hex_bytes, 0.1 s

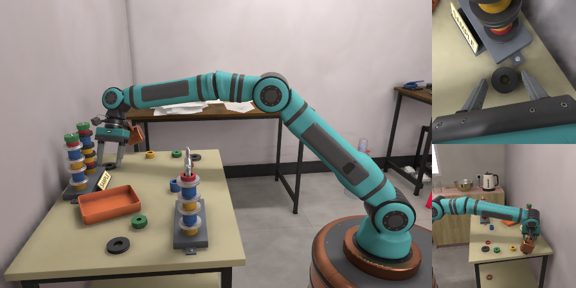R -385 468 1066, -12 90 -43, -97 0 26, 66. Camera 489, 0 35 94, 100 1 0

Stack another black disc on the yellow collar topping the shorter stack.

80080080080080080065F
